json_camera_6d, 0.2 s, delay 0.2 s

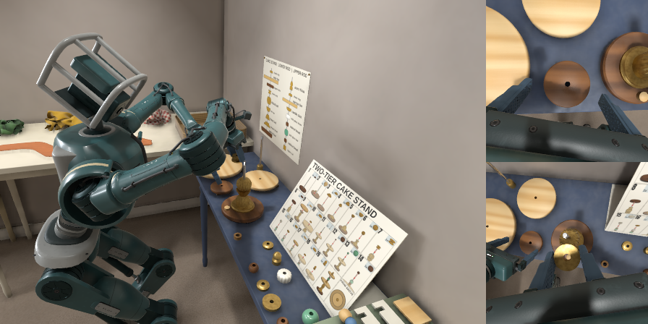R -20 -22 1100, 27 69 67, 66 37 -65, 39. L -108 53 1327, 37 80 47, 14 45 -88, 110. Base. Camera 735, 4 -89 -45
{"right": {"position": [-0.020, -0.022, 1.100], "rotation": [0.697, -0.620, 0.359, 0.665, 0.373, -0.647], "gripper": 0.039}, "left": {"position": [-0.108, 0.053, 1.327], "rotation": [0.920, -0.387, -0.057, 0.137, 0.455, -0.880], "gripper": 0.110}, "base": [0.000, 0.000, 0.000]}

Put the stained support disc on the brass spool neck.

{"right": {"position": [0.007, -0.024, 1.126], "rotation": [0.699, -0.619, 0.358, 0.663, 0.373, -0.649], "gripper": 0.027}, "left": {"position": [-0.092, 0.092, 1.348], "rotation": [0.921, -0.386, -0.057, 0.136, 0.455, -0.880], "gripper": 0.110}, "base": [0.000, 0.000, 0.000]}
